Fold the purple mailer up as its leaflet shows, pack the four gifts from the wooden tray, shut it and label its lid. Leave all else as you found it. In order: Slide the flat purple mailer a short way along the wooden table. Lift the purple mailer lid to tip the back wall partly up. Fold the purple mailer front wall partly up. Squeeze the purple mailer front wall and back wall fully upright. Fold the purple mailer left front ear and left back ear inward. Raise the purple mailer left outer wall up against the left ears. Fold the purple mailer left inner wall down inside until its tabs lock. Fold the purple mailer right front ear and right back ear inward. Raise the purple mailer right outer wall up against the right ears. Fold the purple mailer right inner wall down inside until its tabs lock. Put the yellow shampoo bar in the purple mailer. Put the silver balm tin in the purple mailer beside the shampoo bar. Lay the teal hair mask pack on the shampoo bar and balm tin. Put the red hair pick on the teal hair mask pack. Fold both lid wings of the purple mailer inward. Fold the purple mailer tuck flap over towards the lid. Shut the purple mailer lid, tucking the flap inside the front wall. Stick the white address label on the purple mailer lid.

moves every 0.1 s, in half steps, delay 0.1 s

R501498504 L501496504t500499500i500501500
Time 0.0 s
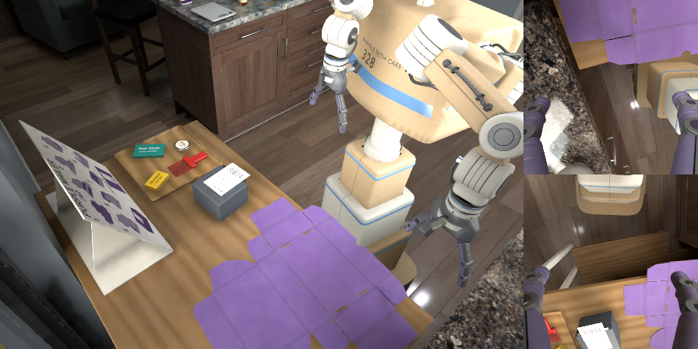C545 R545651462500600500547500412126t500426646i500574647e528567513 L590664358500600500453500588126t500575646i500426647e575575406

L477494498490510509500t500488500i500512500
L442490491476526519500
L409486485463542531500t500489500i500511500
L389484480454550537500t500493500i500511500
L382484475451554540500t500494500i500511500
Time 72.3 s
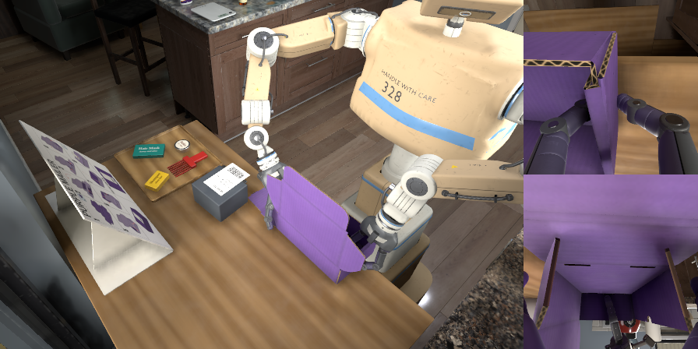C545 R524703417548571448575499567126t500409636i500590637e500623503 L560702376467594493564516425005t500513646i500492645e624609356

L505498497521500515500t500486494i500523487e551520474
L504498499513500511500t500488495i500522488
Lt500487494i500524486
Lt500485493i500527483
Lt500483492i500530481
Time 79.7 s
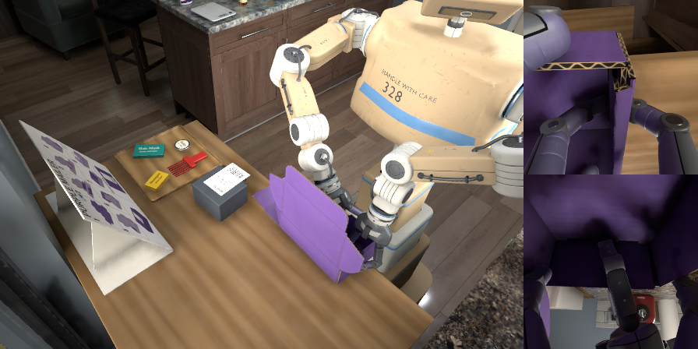C545 R558691382544571444579500562126t500428646i500573646e518621473 L560703375479595479564497424004t500514646i500494643e612606365

R498498499t500498499 L504504501
R498498499 L504504501499502498500
Ri500496501 L504506501495502495500
Ri500495501 L504508501492502494500
Ri500494502 L504510501492502492500
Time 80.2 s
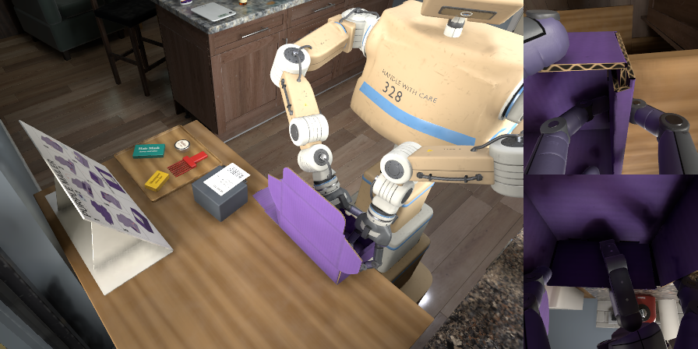C545 R558691382543571444579500562126t500428646i500574646e519621473 L560703375480595477564495423003t500513646i500494643e611606366

L506512500491504490500
Ri500494502 L506514500489504490500
L508514500492504492500
Ri500494502 L508514498495502495500t500477488i500524487
Ri500494502
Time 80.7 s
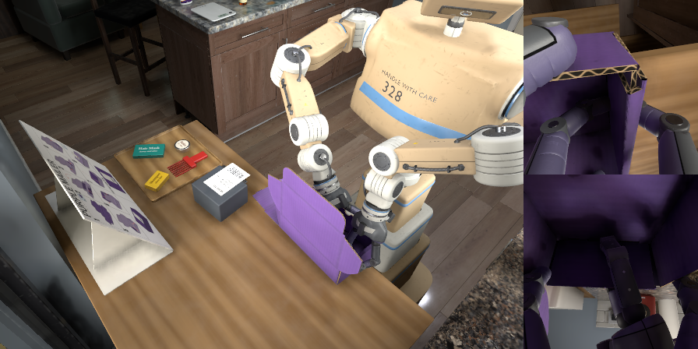C545 R557691382544571444579500562126t500427646i500573646e519621473 L560703375486594470561484422002t500513646i500495642e606606371

hold
hold
R498498499t500504501i500491503 L508514498
Rt500513504i500479505 L508516498
R497498497t500522505i500466506
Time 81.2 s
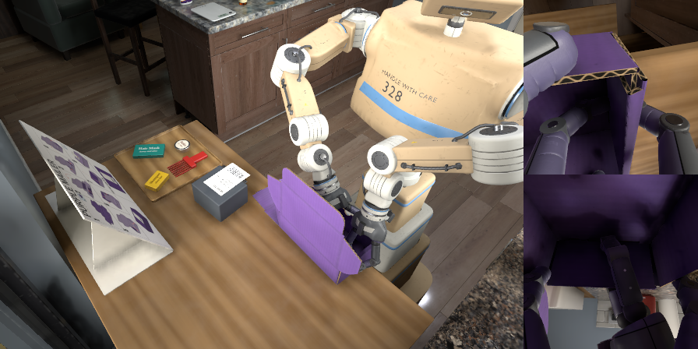C545 R557691382543571444579500562126t500428646i500572646e519621473 L560703375486594469561483422002t500513645i500494642e605607372

R497498497t500520504i500465505 L508518498
Rt500511501i500473503 L508518498501500498500
Rt500502499i500478502
Rt500481495i500507497
R502498499500500500500i500508497 L502498499500500500500
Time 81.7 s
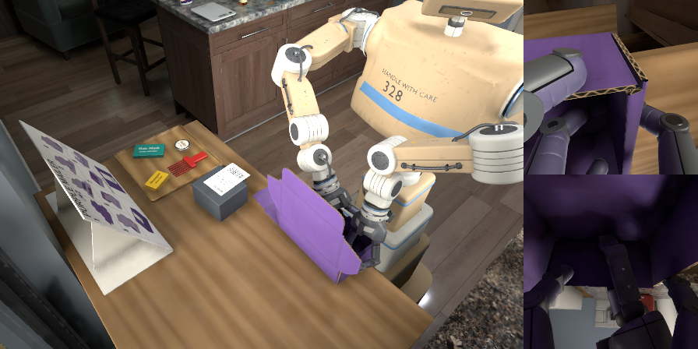C545 R558691382544571445578500562096t500450651i500562649e519621473 L560703375486594469561483423002t500513645i500494642e605607372

R504498501i500507497
L502502499
Rt500498500
Ri500498501
hold
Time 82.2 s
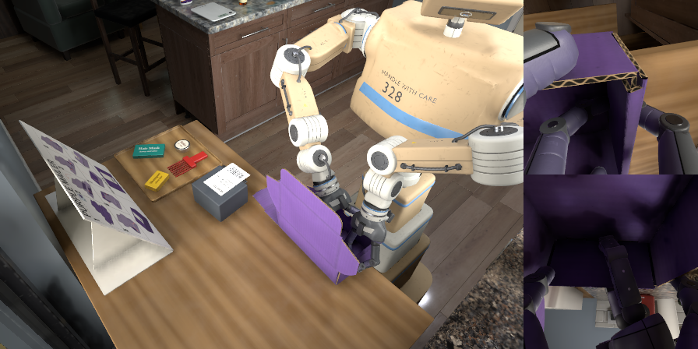C545 R558691381544571445578499562124t500431646i500571645e519621473 L560703375486594469561483423003t500513645i500494642e605606372

R498498501 L505510503
R495498497501502502500t500501500 L509520504501502498500
L509522504
R498498499i500497501 L509522504
hold
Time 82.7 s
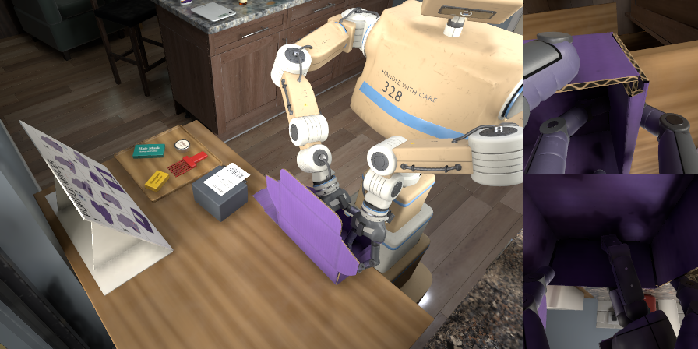C545 R557691381544571445579500562124t500431646i500571646e519621473 L560704375486594469561483422002t500513645i500494642e605607372

Ri500496501
Ri500495501
hold
Ri500494502
R497492505i500494502 L509518502507500496500t500482491i500519492
R495484512i500493502 L510514499517500495500t500485494i500515495
R492478519i500493502 L510508497524500496500t500487495i500512497
